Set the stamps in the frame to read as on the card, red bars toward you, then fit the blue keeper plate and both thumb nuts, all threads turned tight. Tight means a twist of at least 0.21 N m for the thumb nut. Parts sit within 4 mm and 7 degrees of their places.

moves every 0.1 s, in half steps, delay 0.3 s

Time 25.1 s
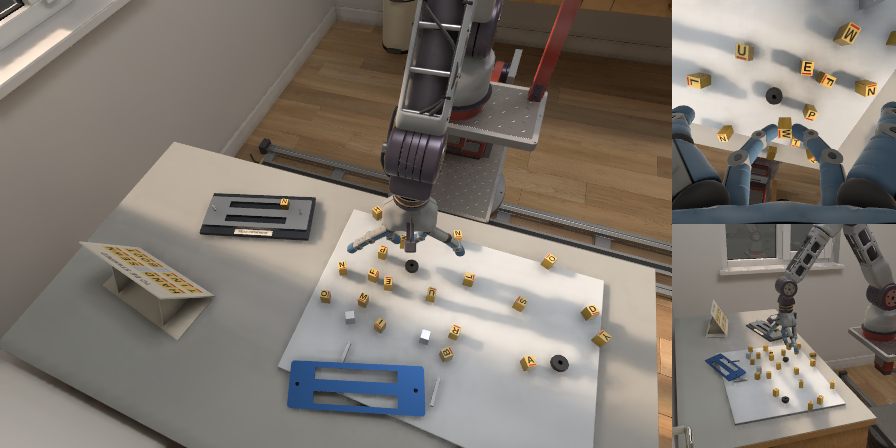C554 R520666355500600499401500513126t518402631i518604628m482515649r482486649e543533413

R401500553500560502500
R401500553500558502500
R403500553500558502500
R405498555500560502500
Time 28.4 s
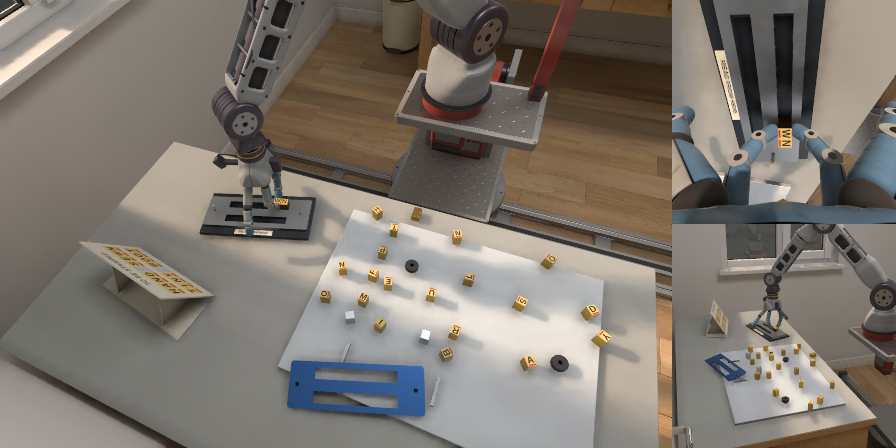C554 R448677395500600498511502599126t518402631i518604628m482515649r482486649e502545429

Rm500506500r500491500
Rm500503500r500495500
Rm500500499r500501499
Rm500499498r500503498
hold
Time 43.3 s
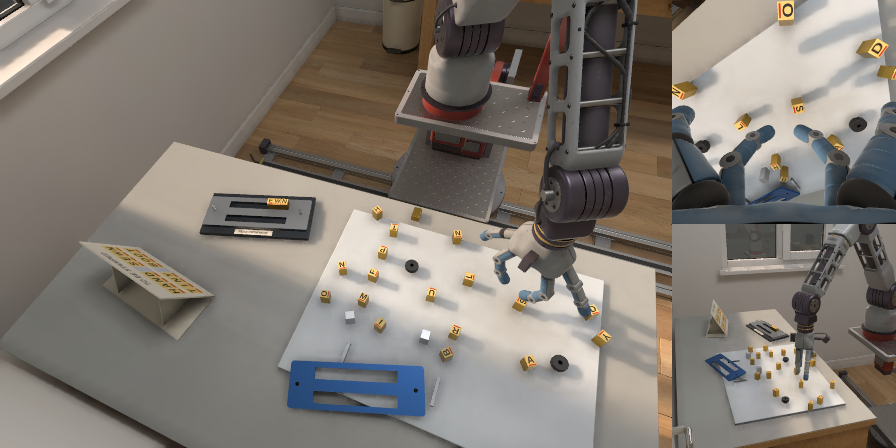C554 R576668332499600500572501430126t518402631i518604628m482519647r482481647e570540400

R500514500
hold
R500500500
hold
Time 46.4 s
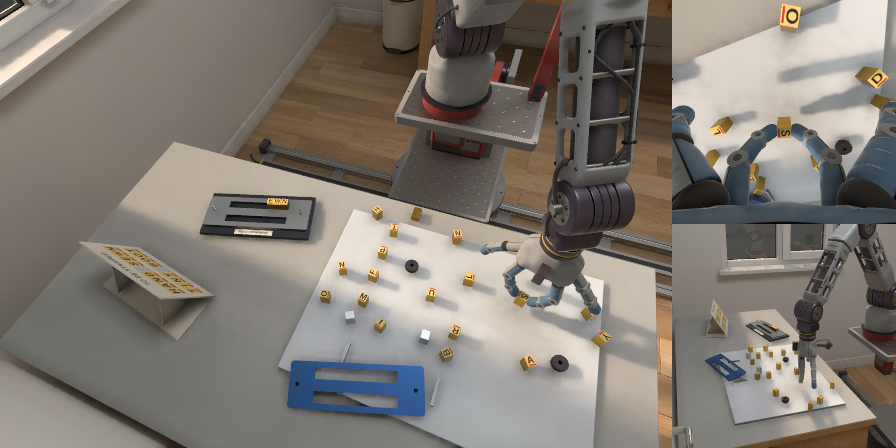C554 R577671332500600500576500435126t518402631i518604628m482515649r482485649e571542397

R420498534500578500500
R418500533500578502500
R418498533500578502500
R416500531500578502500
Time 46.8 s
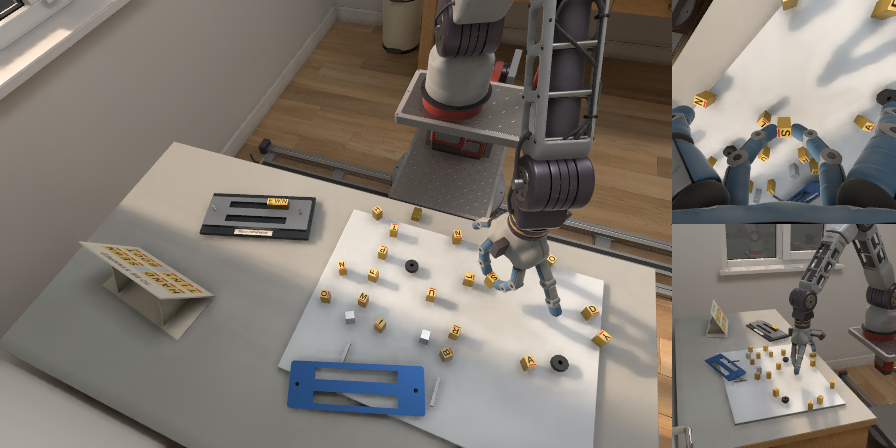C554 R561667339501600500532500405126t518402631i518604628m482515649r482485649e562536404

R414500533500578500500
R410500534500576500500
R410500534500576502500
R408498534500578502500
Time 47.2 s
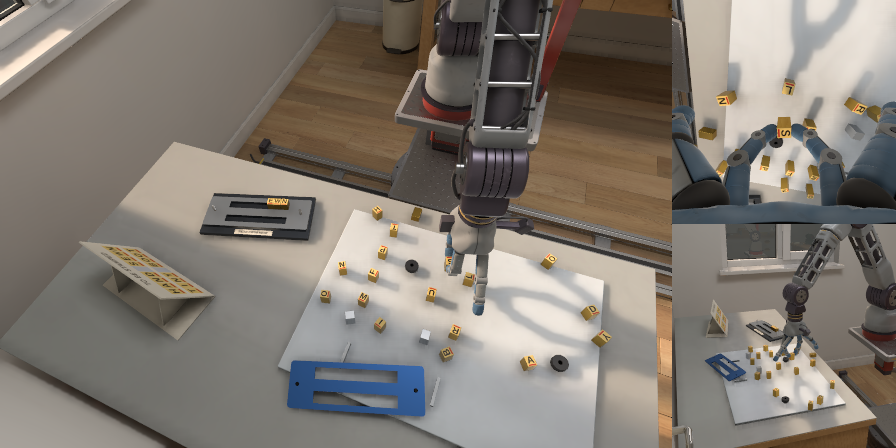C554 R546667345500600500483500402126t518402631i518604628m482515649r482485649e556535407

R408500534500578502500
R406500536500578500500
R407500538500578500500
R403498541500578502500
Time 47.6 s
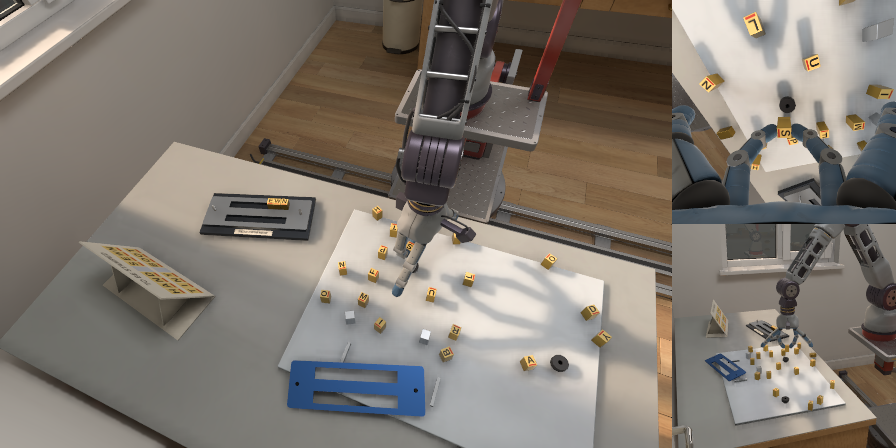C554 R526666352501600499432500426126t518402631i518604628m482515649r482485649e547534411

R403500541502576502500
R403500543502576502500
R404500545500578502500
R404500545500578502500
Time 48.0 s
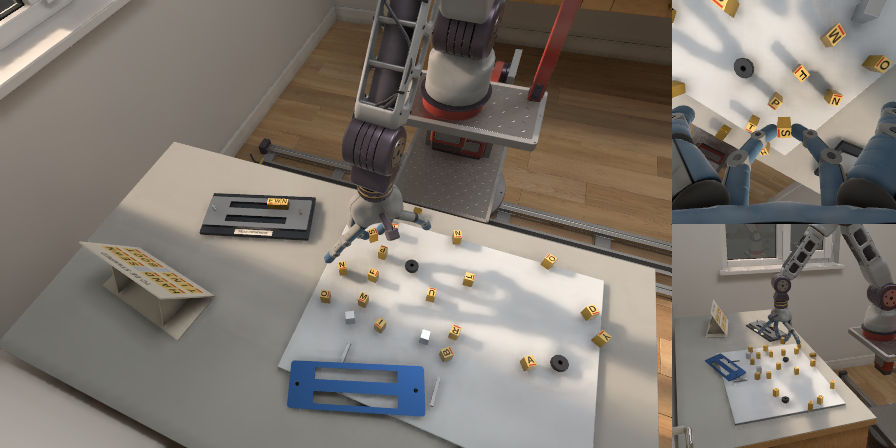C554 R506666360501600499403500475126t518402631i518604628m482515649r482485649e537534415

R404500547500578502500
R404500549500576502500
R405500551500576502500
R407500553500578502500
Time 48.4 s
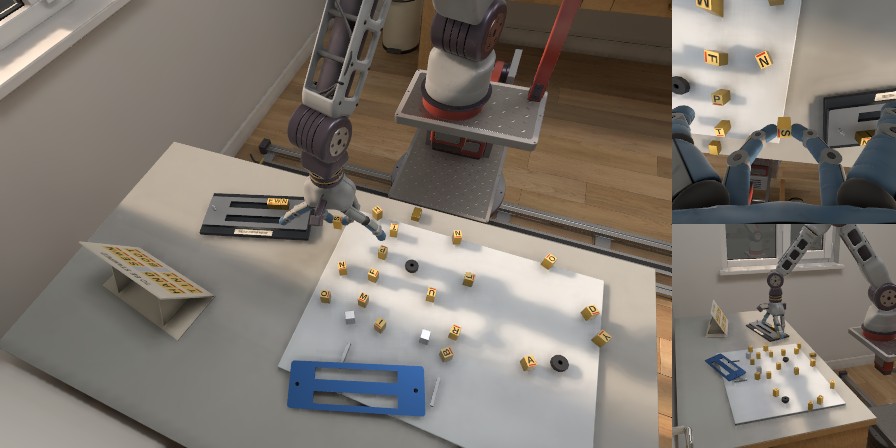C554 R483667370501600499407501537126t518402631i518604628m482515649r482485649e525536420

R407500553500578502500
R409500554500578502500
R409500554502578502500
R413498556502576502500
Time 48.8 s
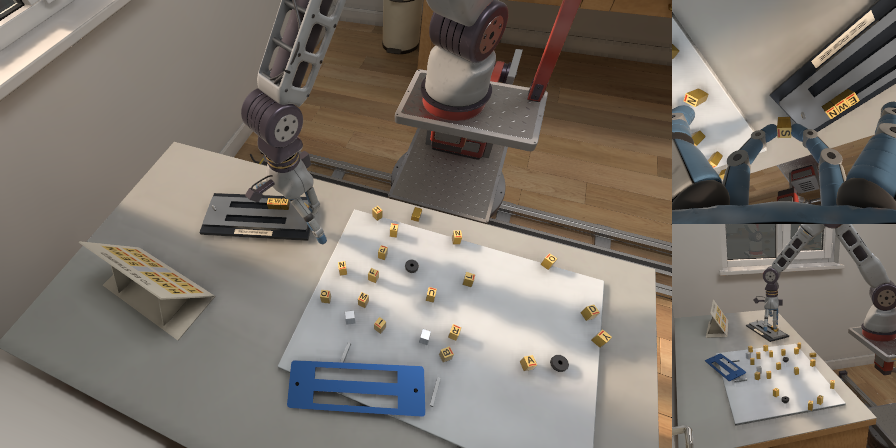C554 R465666379500600499436501577126t518402631i518604628m482515649r482485649e517538424

R419504551500572500500
R438514542500558502500
R456528529500540502500
R478528515500520502500
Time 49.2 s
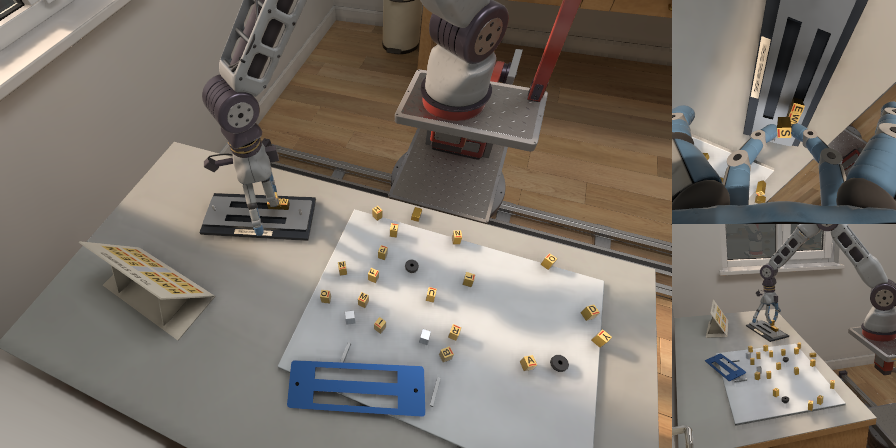C554 R446666391499600500487500599126t518402631i518604628m482515649r482485649e507541429

R493524505
R502514500
hold
hold
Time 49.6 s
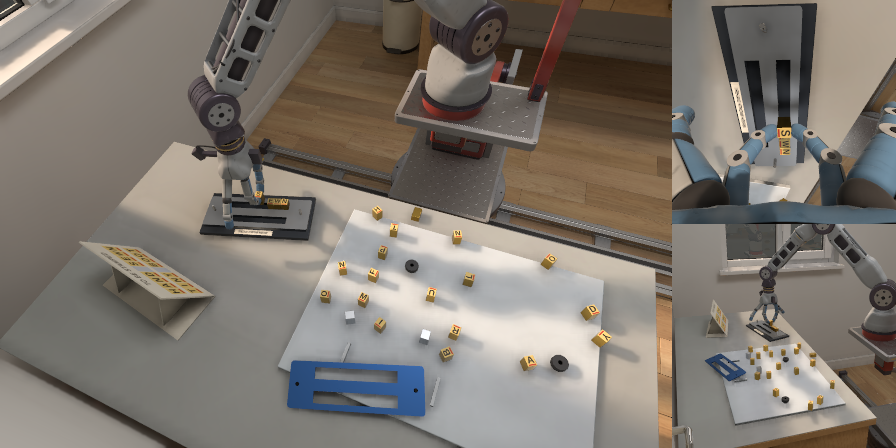C554 R438671396499600499512501599126t518402631i518604628m482515649r482485649e500546431

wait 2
R500502500
R502504500498502500500
R502506500
R502506500
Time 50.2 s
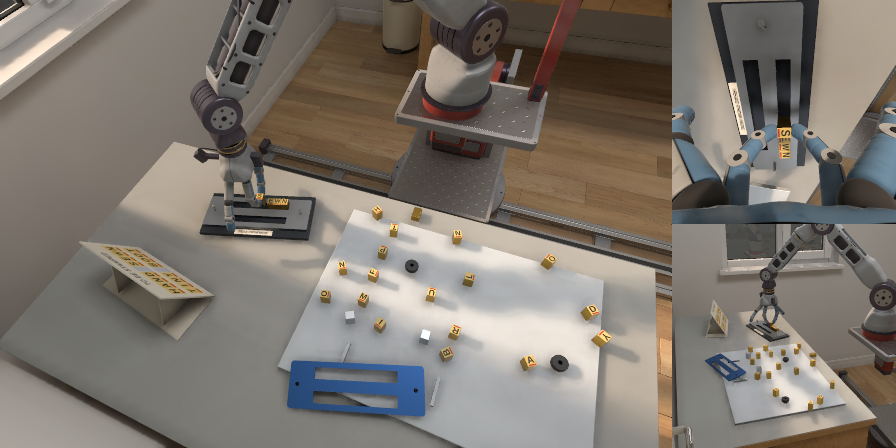C554 R439673396499600500512501599126t518402631i518604628m482515649r482485649e500546431

R502508500
R502508500
R502510500
R504510499
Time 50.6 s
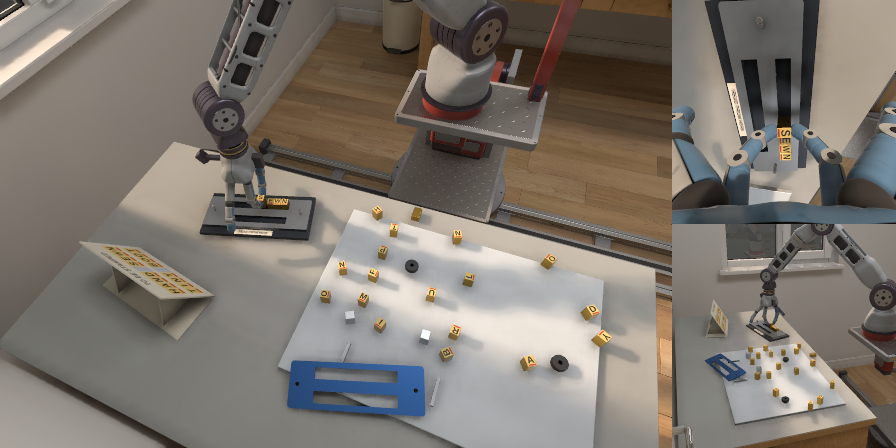C554 R439674396498600499513501599126t518402631i518604628m482515649r482485649e499547430

R504508499
R506504499
R506502499498500498500
hold
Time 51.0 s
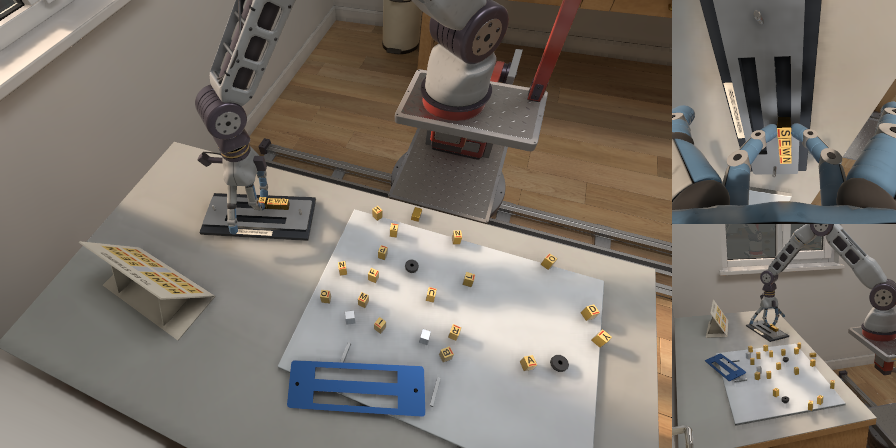C554 R439676396498600499513501599126t518402631i518604628m482515649r482485649e499548430

R500500502500500500500
hold
R500500500
Rm500503500r500497500
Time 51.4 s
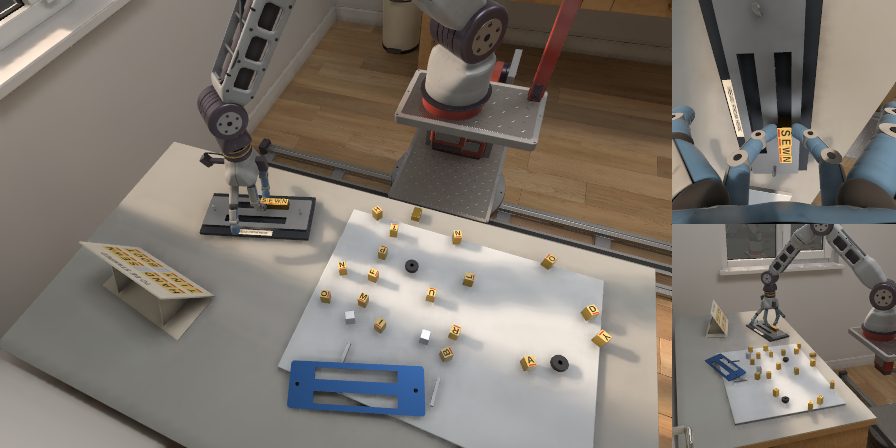C554 R440677396499600498513502599126t518402631i518604628m482515649r482485649e499548430

Rm500505500r500495500
Rm500506500r500494500
Rm500503500r500497500
Rm500500499r500500499
Rm500499498r500501498
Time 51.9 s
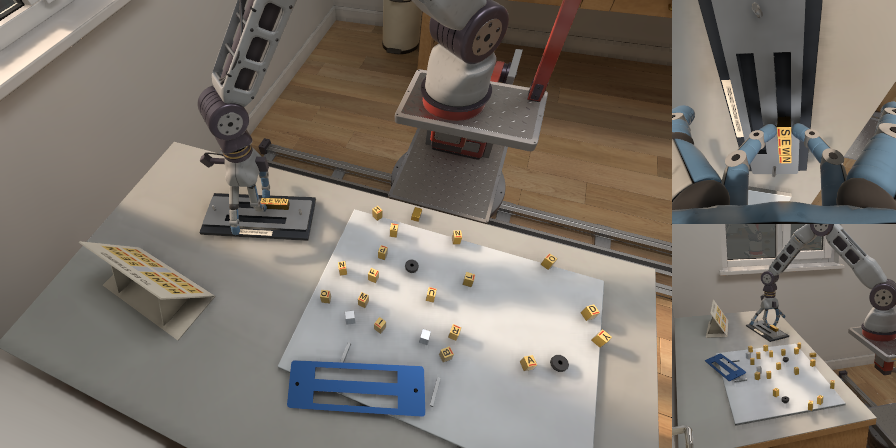C554 R440677396499600498513502599126t518402631i518604628m482518649r482482649e499548430

hold
Rm500501498r500500498
Rr500499499
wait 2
R500488500
R502472498
R508454485500490500500
R519450467500480500500
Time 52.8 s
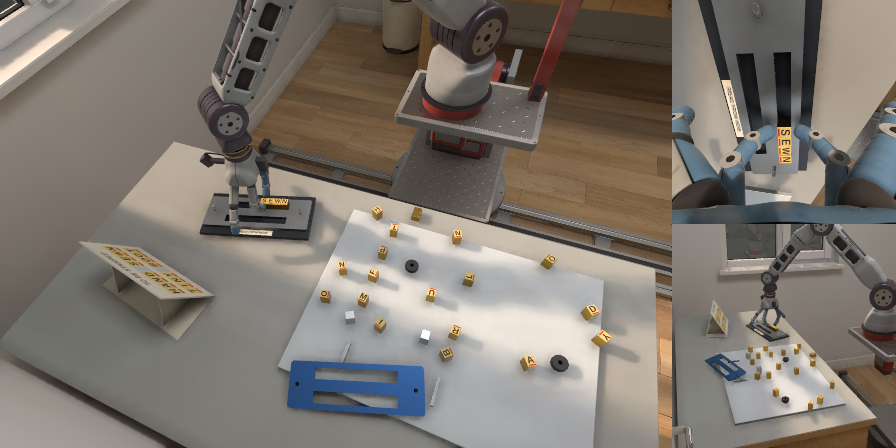C554 R440677396499600498513502599126t518402631i518604628m482519647r482481647e499548430

R534464442500464500500
R547486424500452498500
R554500413502446498500
R554500413500444500500
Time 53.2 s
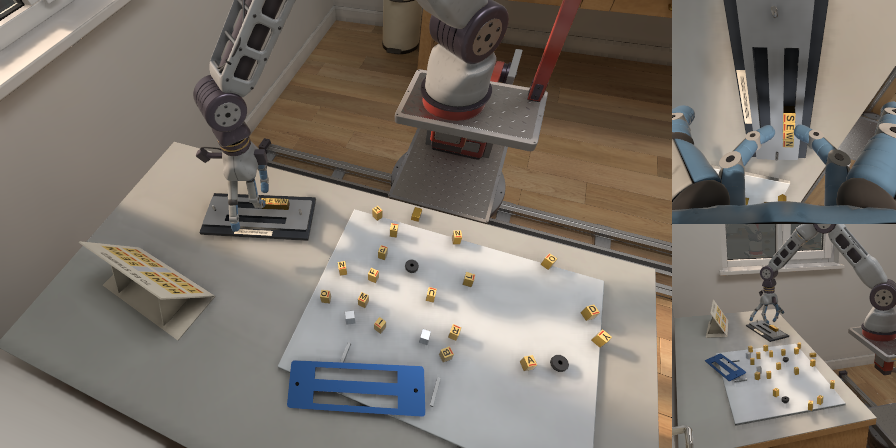C554 R442669393499600498506502600126t518402631i518604628m482520647r482481647e503544430

R556500413500444500500
R558500414500444500500
R558502412500444498500
R558500412500446498500
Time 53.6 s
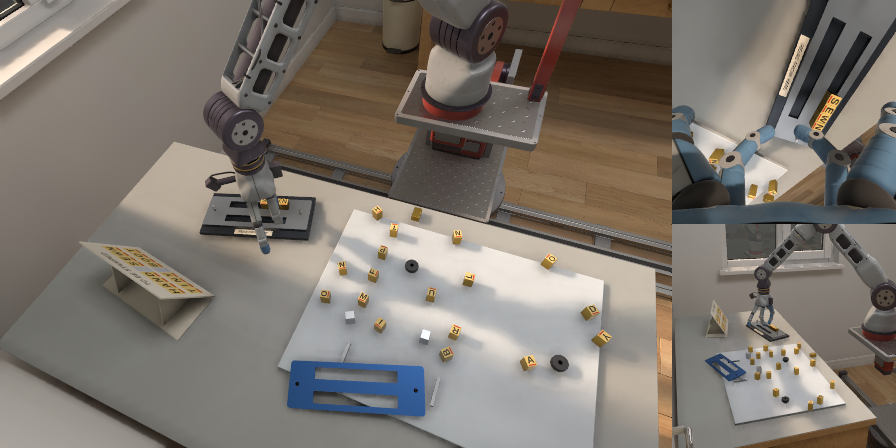C554 R453667376500600499469501595126t518402631i518604628m482520647r482480647e509544422

R558500414500446500500
R560500416500444500500
R560500416500444500500
R560500416500444500500
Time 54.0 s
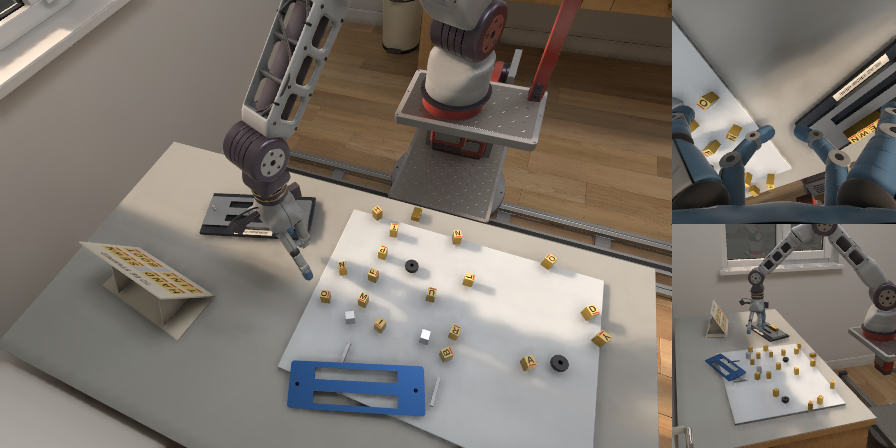C554 R465667358500600499434501575126t518402631i518604628m482520647r482480647e515546413

R560500418500446500500
R561502420500446498500
R559500422500446498500
R556504427500450500500
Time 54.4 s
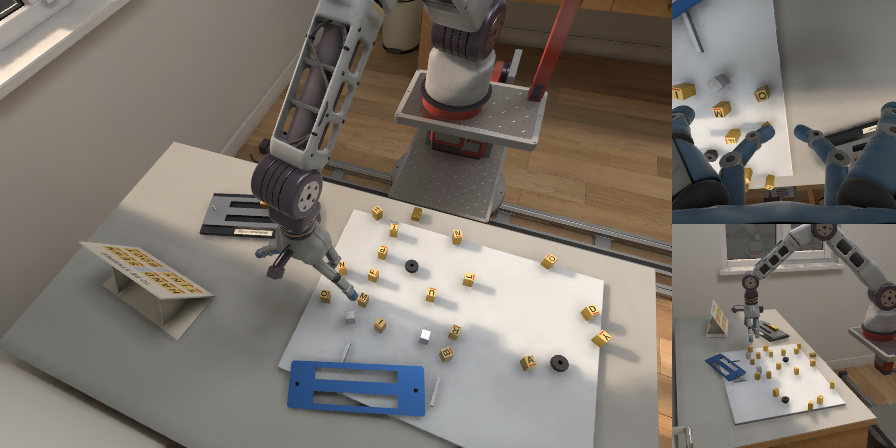C554 R480667338500600500407500537126t518402631i518604628m482520647r482480647e523550401

R544514443498460500500
R531528461500472500500
R515530480500486500500
R505526493
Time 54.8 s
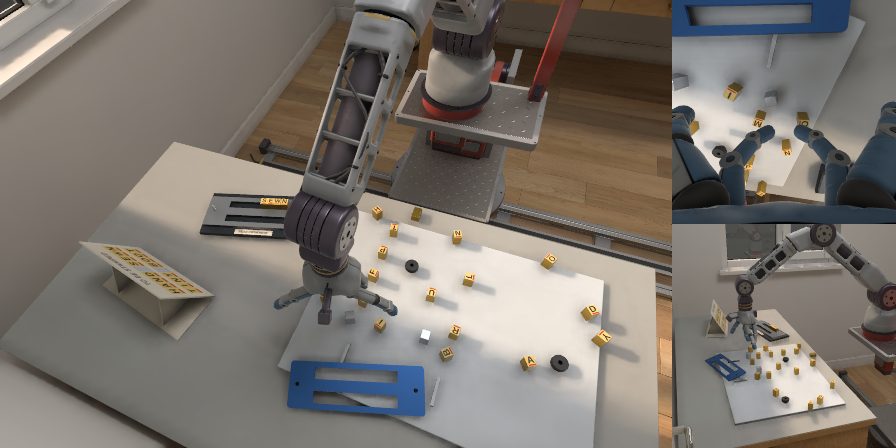C554 R492667322500600500400500501126t518402631i518604628m482520647r482480647e528555393

R500512500
R500506500
hold
hold
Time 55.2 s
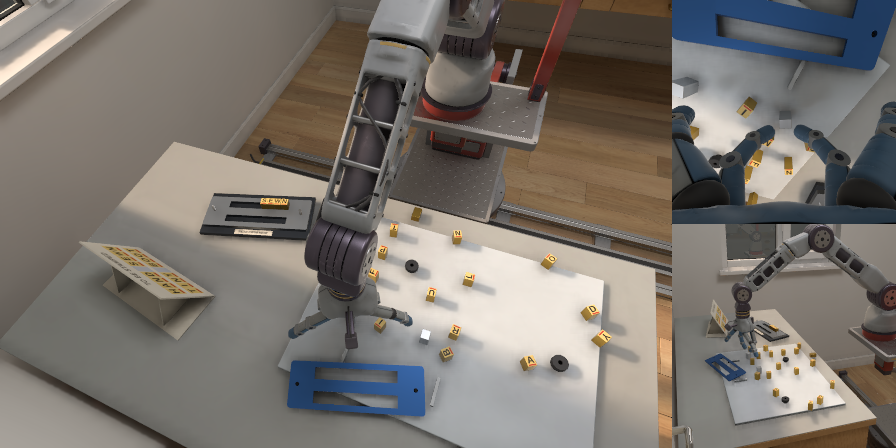C554 R495672319500600500400500492126t518402631i518604628m482520647r482480647e528558390

hold
R498506502500498500500
R498512502
R498518502500498500500
R498520502
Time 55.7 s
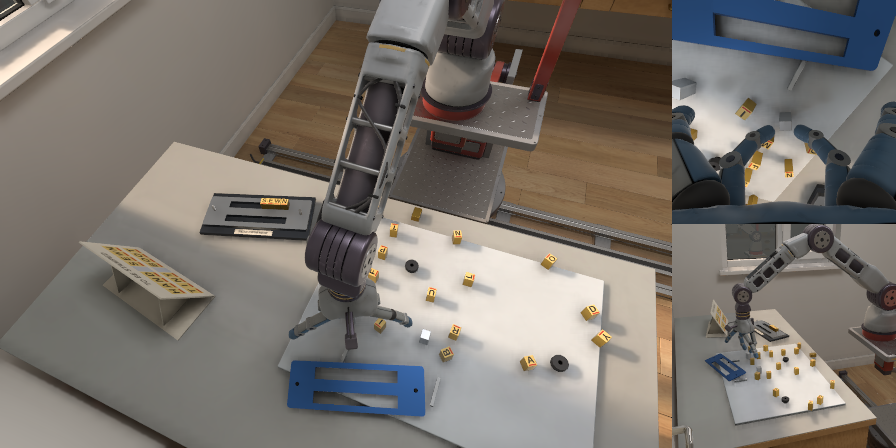C554 R495673319500600500400500491126t518402631i518604628m482520647r482480647e528559390

R498520500
R500514500
R500508500
hold
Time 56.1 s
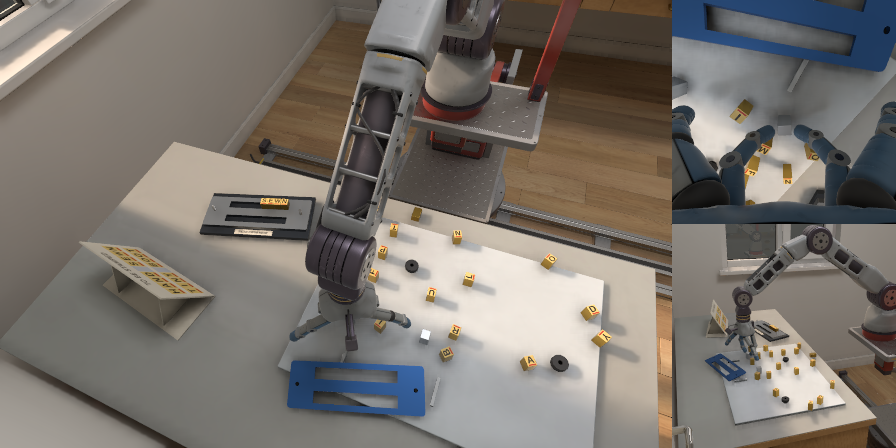C554 R495677319500600500400500491126t518402631i518604628m482520647r482480647e528560389

hold
hold
Rm500491500r500508500
Rm500492501r500509500
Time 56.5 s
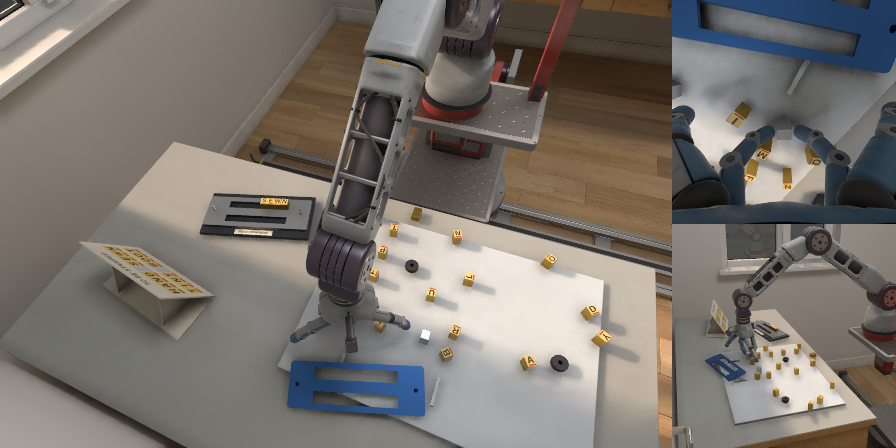C554 R495678319500600500400500491126t518402631i518604628m482520647r482480647e527561388

Rm500492500r500509500
Rm500491499r500510499
Rm500489498r500511498
Rr500511497
Rr500511497
hold
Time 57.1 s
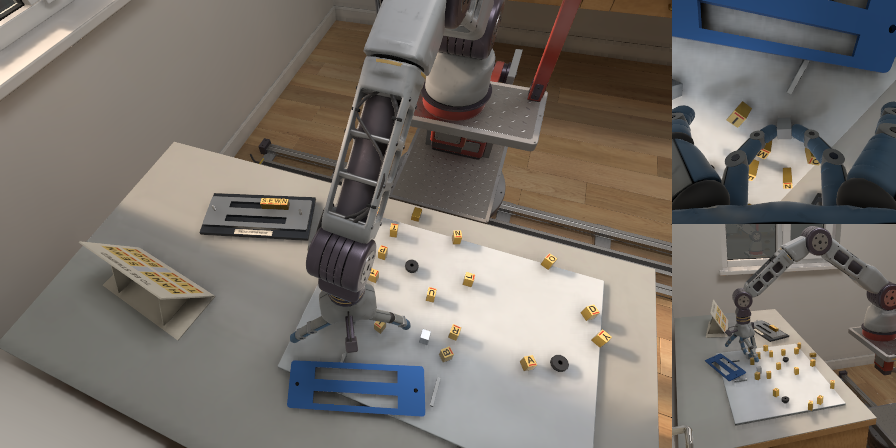C554 R495678319500600500400500491126t518402631i518604628m482515648r482485649e527561388

hold
R500488500
R500472502
R491448509500506500500
R479438521500516500500
R459454547500532498500
R442480569500548500500
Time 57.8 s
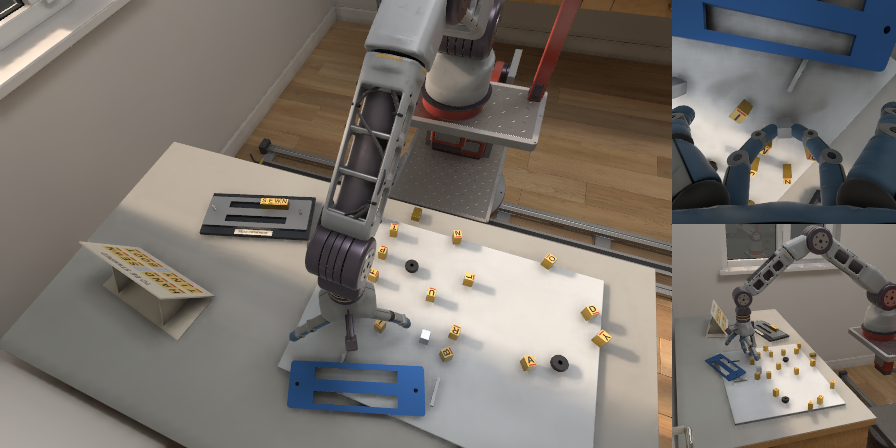C554 R495674319500600500400500491126t518402631i518604628m482515649r482485649e528558391

R433496581500556500500
R433498581500556500500
R434500583500556500500
R434500583500556500500
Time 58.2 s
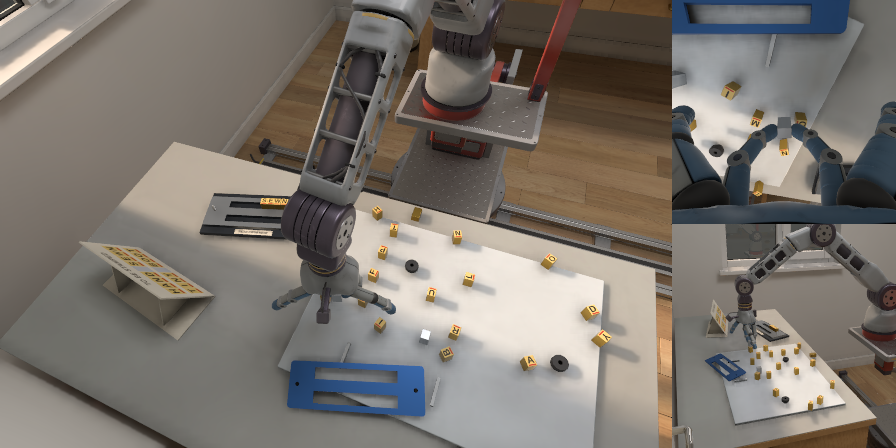C554 R485666330500600500402500517126t518402631i518604628m482515649r482485649e523551399

R434500585500556500500
R434500585500556502500
R434500587500556502500
R436498587502556500500
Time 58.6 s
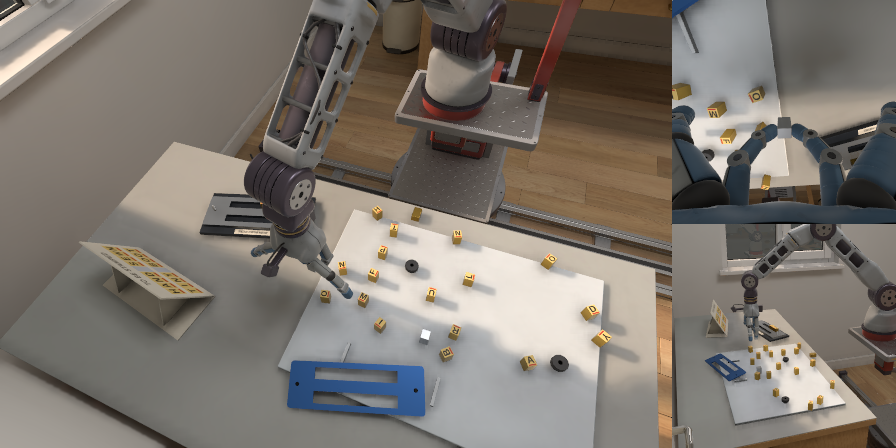C554 R473666345500600499414501551126t518402631i518604628m482515649r482485649e518548406

R436500587502556500500
R436500587500554502500
R437500588500554502500
R438500588500556500500
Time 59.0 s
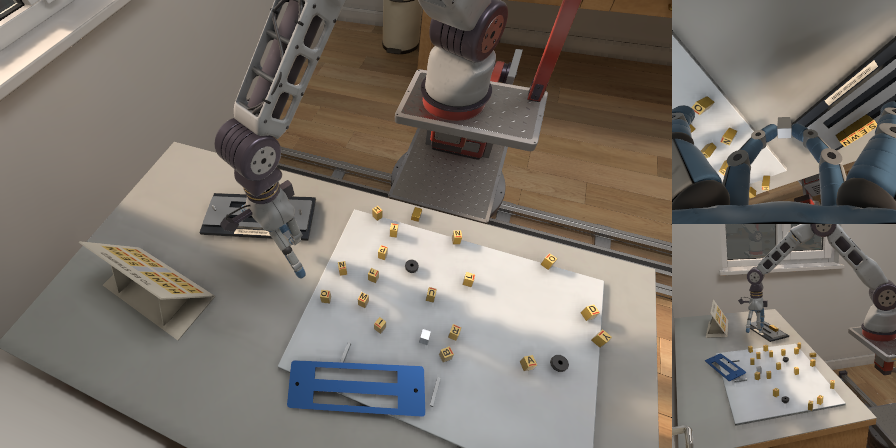C554 R458666363500600499442501581126t518402631i518604628m482515649r482485649e511546416

R442500586502556500500
R446502581502552502500
R455514565502540502500
R467526548500528500500
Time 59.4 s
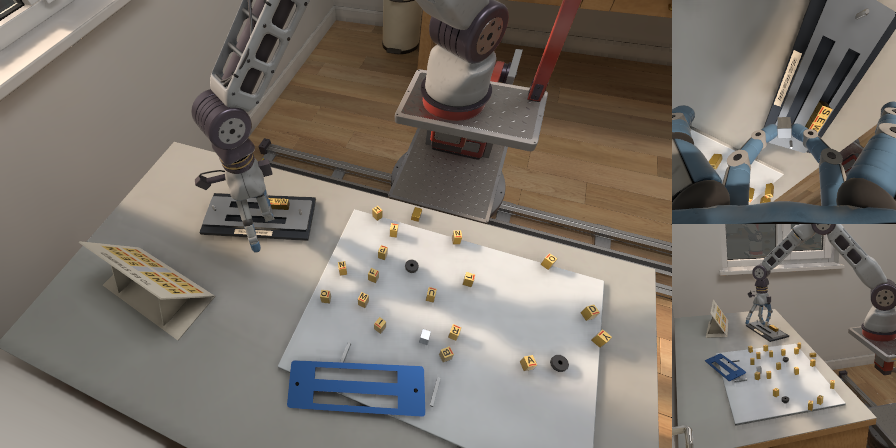C554 R445666381500600499478501598126t518402631i518604628m482515649r482485649e505545425

R484530525500516500500
R495524509
R500514500
hold
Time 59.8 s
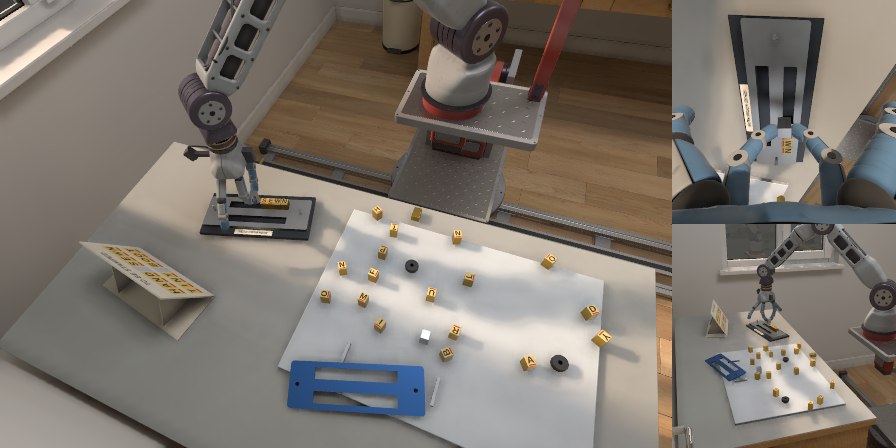C554 R435669395500600499509501600126t518402631i518604628m482515649r482485649e499547431

hold
hold
hold
R500502500500500498500
R500508500499500496500
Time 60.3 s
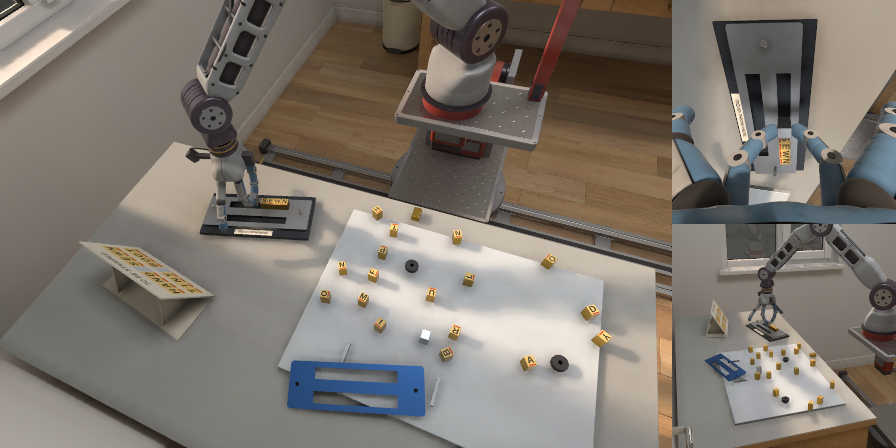C554 R434673396499600500511501599126t518402631i518604628m482515649r482485649e497548431

R500510500499502494500
R502508500
R502506500
R502510500
R500510500
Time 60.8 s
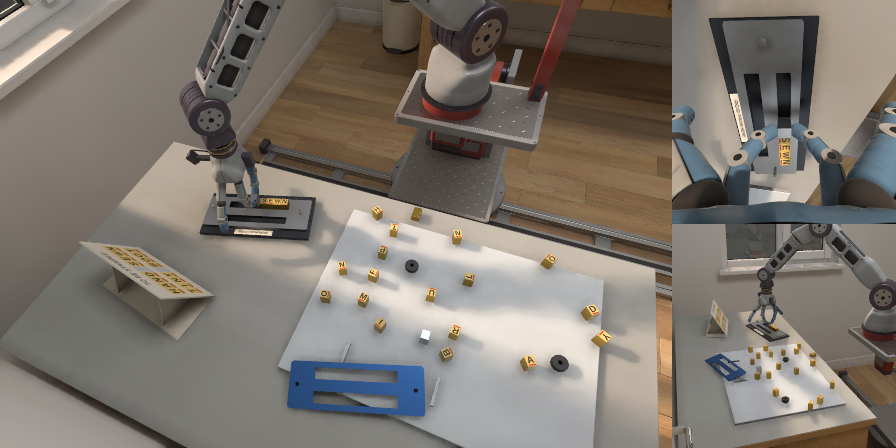C554 R435674396502600499512501599126t518402631i518604628m482515649r482485649e496550431

R502510500
R504508499
R506506499
R506502499
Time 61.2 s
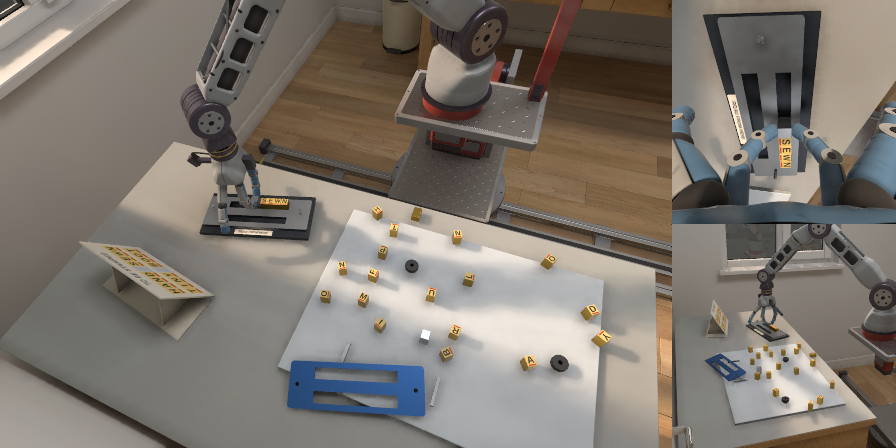C554 R435676396502600499512501599126t518402631i518604628m482515649r482485649e495551430

hold
R500500500
hold
hold
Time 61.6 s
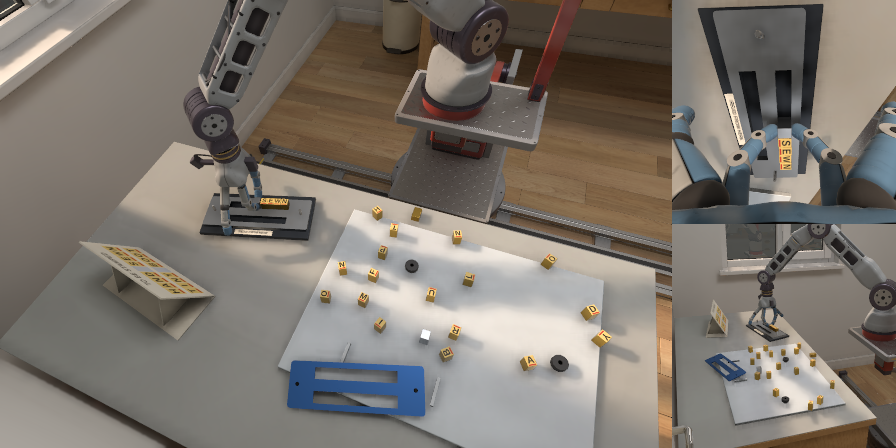C554 R436677396502600499512501599126t518402631i518604628m482515649r482485649e495551430

Rm500503500r500497500
Rm500505500r500495500
Rm500506500r500494500
Rm500503500r500497500
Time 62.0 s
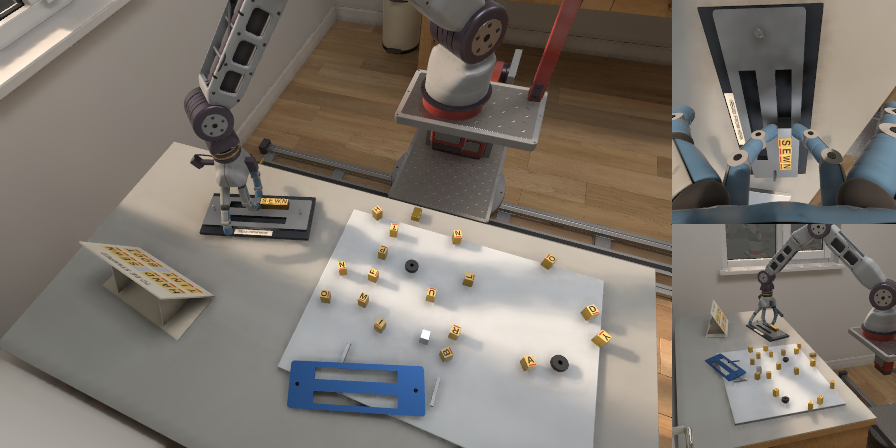C554 R436677396502600499512501599126t518402631i518604628m482515649r482485649e495551430

Rm500500499r500499499
Rm500499498r500501498
Rr500500498
Rm500500498
Rm500501499r500499499
hold
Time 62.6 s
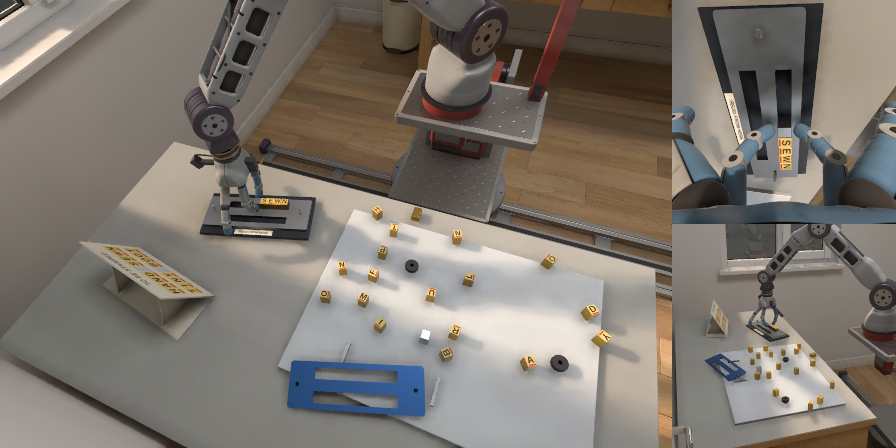C554 R436677396502600499512501599126t518402631i518604628m482519648r482481647e495551430

hold
R500486500
R504468499
R521452491500498500500
R543450477500494500500
R572466465500492500500
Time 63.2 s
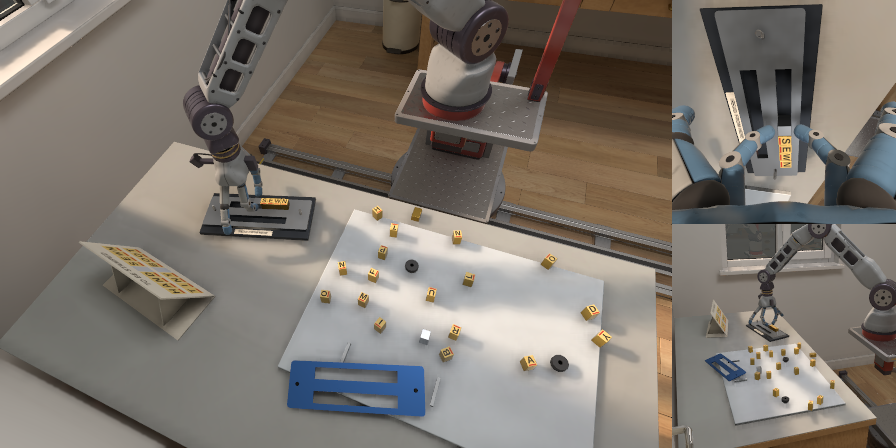C554 R436674396502600499512501599126t518402631i518604628m482520647r482481647e497549431

R591488458500492500500
R598500453500490500500
R598500453500490500500
R598500453500490500500
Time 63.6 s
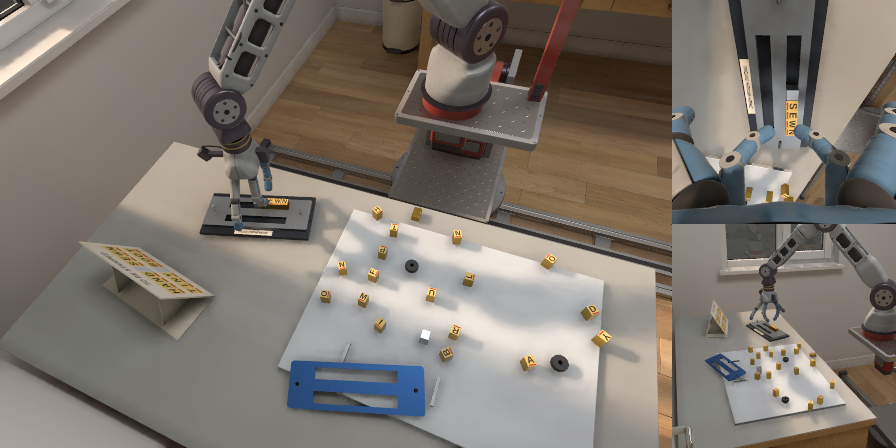C554 R447667391502600499508501600126t518402631i518604628m482520647r482480647e504543430

R598500455500490500500
R598500453500490500500
R598498453500490500500
R598498453500490498500
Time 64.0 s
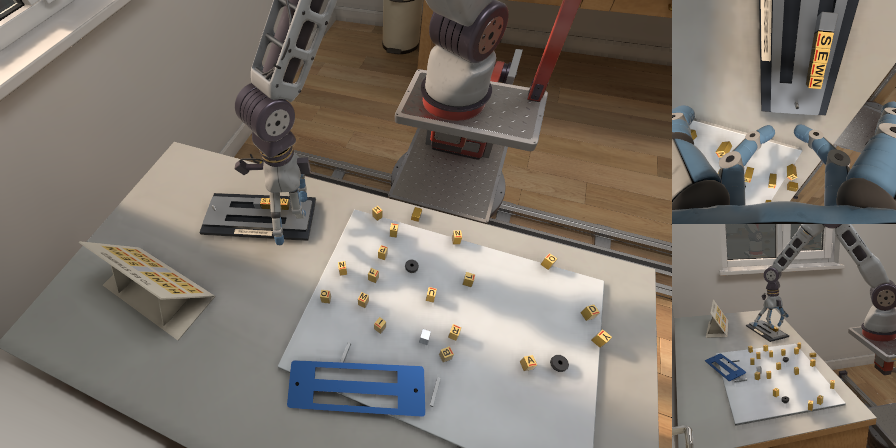C554 R470667380501600500500500600126t518402631i518604628m482520647r482480647e518537425

R598500455500492498500
R596500453500492500500
R596500453500490500500
R598500455500490498500
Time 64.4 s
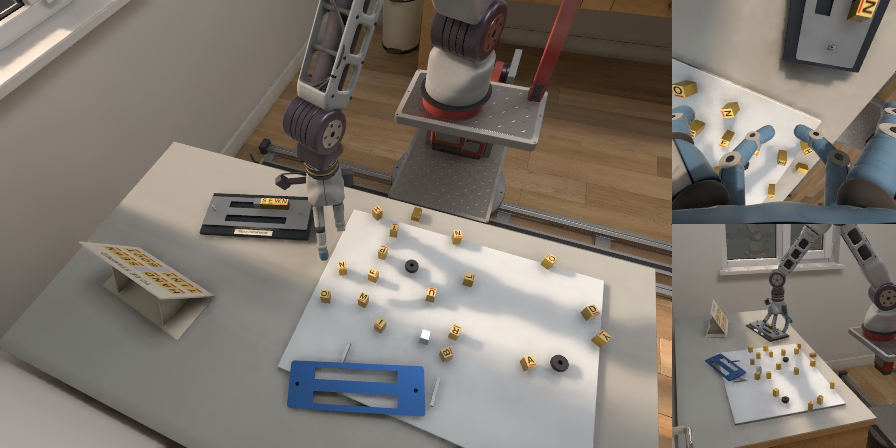C554 R489667372501600500494500600126t518402631i518604628m482520647r482480647e526534421

R598500455500490498500
R598500453498490500500
R598500453500490500500
R598500453500490500500
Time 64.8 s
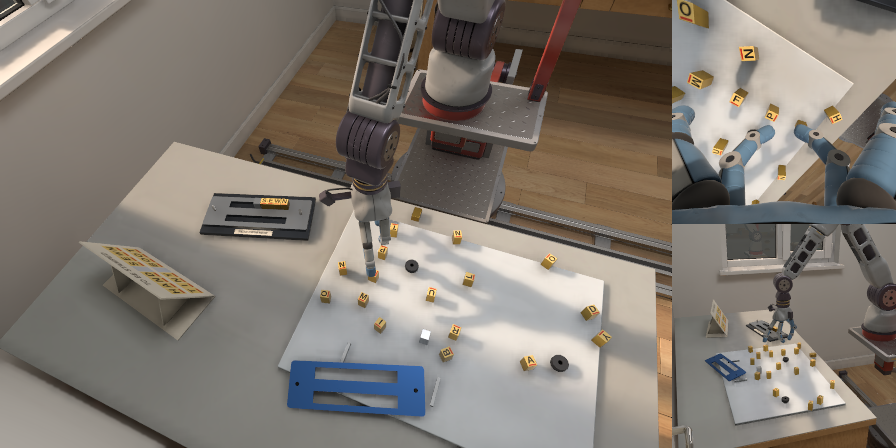C554 R509667362501600500487500599126t518402631i518604628m482520647r482480647e536533417

R598500453500490500500
R598500453498490498500
R598500453500490498500
R596500453500492500500
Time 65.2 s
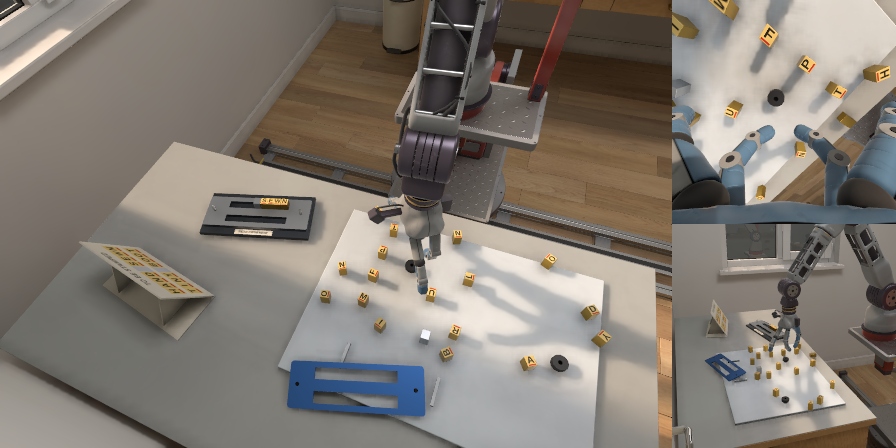C554 R533667352500600500479500598126t518402631i518604628m482520647r482480647e549533411

R598500453500492500500
R598500453500490498500
R598502453500490498500
R598500453498490500500
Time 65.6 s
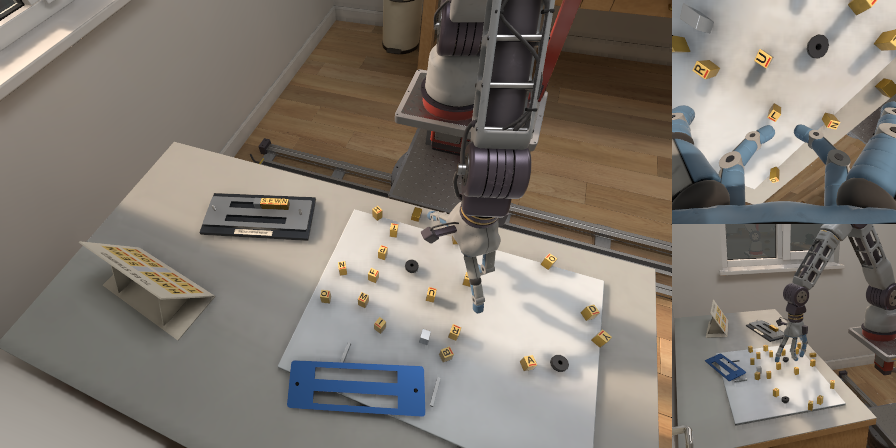C554 R554667342500600500473500596126t518402631i518604628m482520647r482480647e559535406

R598500453498490500500
R598500453500490500500
R598500453500490500500
R598500453500490500500
